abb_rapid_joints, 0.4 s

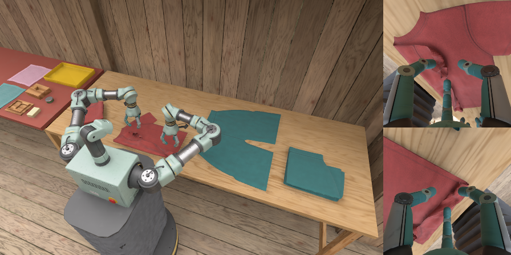R joints 100 36 -93 115 -112 110 43, 413 -141 82, -11 -1 -99, -99 1 11, 51, tips 0 -33 147, 29 17 147, -29 17 147. L joints 100 33 -94 102 -113 112 31, 469 146 86, -11 0 -99, 99 0 -11, 50, tips 0 33 147, 29 -17 147, -29 -16 147. Torso joints 243. Base. Camera -402 -613 1226, 62 26 -74, 35 -93 -3
T_ROB_R: MoveAbsJ [99.8,35.7,-93.2,114.7,-111.7,110.4,43.3], vmax, fine, tool0;
T_ROB_R: g_MoveTo 50.5;
T_ROB_R: Set_thumb [0.0,-33.1,146.6];
T_ROB_R: Set_index [28.8,16.9,146.8];
T_ROB_R: Set_middle [-28.8,16.8,146.8];
T_ROB_L: MoveAbsJ [100.0,33.4,-94.4,101.6,-112.5,111.7,31.3], vmax, fine, tool0;
T_ROB_L: g_MoveTo 50.4;
T_ROB_L: Set_thumb [0.0,32.7,146.6];
T_ROB_L: Set_index [29.0,-16.8,146.8];
T_ROB_L: Set_middle [-29.1,-16.4,146.9];
Set_torso [242.9];
Set_base [0.0,0.0,0.0];

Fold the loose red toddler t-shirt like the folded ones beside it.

T_ROB_R: MoveAbsJ [98.5,38.8,-91.3,128.6,-116.2,108.6,55.1], vmax, fine, tool0;
T_ROB_R: g_MoveTo 50.4;
T_ROB_R: Set_thumb [0.0,-33.0,146.6];
T_ROB_R: Set_index [28.5,16.9,146.9];
T_ROB_R: Set_middle [-28.5,16.8,146.9];
T_ROB_L: MoveAbsJ [98.9,37.5,-92.2,116.3,-116.5,109.3,43.3], vmax, fine, tool0;
T_ROB_L: Set_thumb [0.0,32.6,146.7];
T_ROB_L: Set_index [29.1,-16.9,146.7];
T_ROB_L: Set_middle [-28.1,-16.8,146.9];
Set_base [0.2,0.0,0.0];
